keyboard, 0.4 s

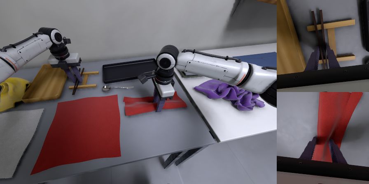R 92 451 321, 0 100 0, -19 0 98, 44. L -357 446 494, -1 100 8, 99 0 12, 25. Base. Head 0 48. Camera 467, 0 74 67, 100 0 0

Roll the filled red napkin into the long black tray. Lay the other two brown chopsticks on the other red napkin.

R> x6 L> x6
